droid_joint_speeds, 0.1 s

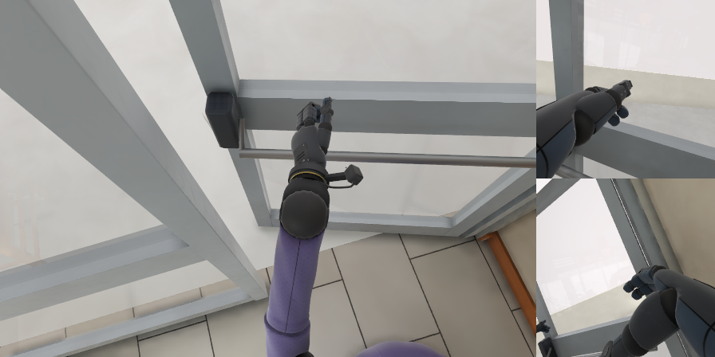R joints 32 38 -17 124 -95 44 -135, 427 -106 1337, -10 96 -27, 92 19 35, 83, tips 17 -11 104, 26 92 107, 7 92 107. L joints -9 40 49 119 44 -65 58, 402 591 1239, 74 -24 -62, -46 -87 -20, 0, tips 59 -81 68, 26 -79 102, 7 -79 102. Torso joints 509. Camera 64 477 1894, 29 25 -93, 49 -87 -8

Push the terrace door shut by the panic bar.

[0.02, 0.00, 0.00, 0.01, -0.01, 0.01, 0.03, 0.00, 0.000, 0.000, 0.000, 0.000, 0.000, 0.000, 0.000, 0.000, 0.000, -0.32, 0.10, -0.15, -0.63, 0.34, 0.76, -0.84, 1.00, 0.000, 0.000, 0.000, 0.000, 0.000, 0.000, 0.000, 0.000, 0.000, -0.007]
